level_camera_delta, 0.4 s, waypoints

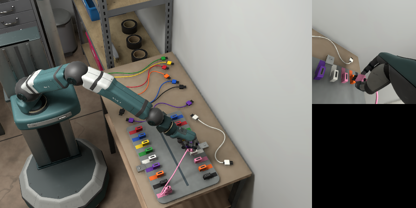R 147 1318 859, 22 96 -20, 96 -25 -16, 11, tips 15 29 124, 15 64 125, 7 45 62. Base. Camera 1434, 0 76 65, 100 0 0

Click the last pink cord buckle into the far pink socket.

R528505504463461520489t500514496i502485495m500500500 B500500500
